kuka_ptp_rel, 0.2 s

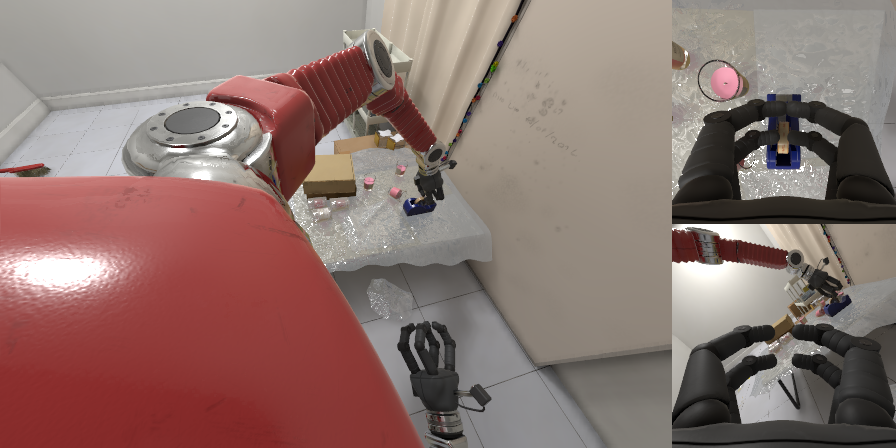R joints 28 18 -49 98 125 -32 13, 416 141 178, 20 97 13, 80 -9 -60, 16, tips 18 -16 131, 18 16 130, -18 16 130, -18 -16 130. L joints -64 126 40 63 122 -23 83, 689 547 76, 36 -1 -93, -3 -100 0, 0, tips 18 8 130, 18 -4 130, -18 -12 130, -18 12 130. Torso joints 50. Camera 207 71 696, 15 57 -81, 97 -25 0

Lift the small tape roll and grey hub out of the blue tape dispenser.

R: GRIP(16.5)
L: PTP_REL {A1 0.20, A2 0.61, A3 -0.99, A4 -0.07, A5 -0.45, A6 0.52, A7 1.34}
